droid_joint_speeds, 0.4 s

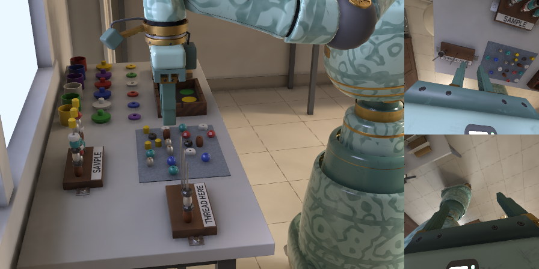R joints 2 120 20 136 -88 91 -157, 334 -307 276, 0 0 -100, 0 -100 0, 110. L joints 69 55 -37 67 112 -134 56, 539 519 160, 1 1 -100, 12 -99 -1, 27. Torso joints 282. Camera 501 1329 520, -2 -90 -44, -100 2 -1

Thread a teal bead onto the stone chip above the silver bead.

[0.00, 0.00, 0.00, 0.00, 0.00, 0.00, 0.00, 0.00, -0.17, -0.30, -0.13, 0.14, -0.31, 0.32, 0.19, 0.75, 0.000]
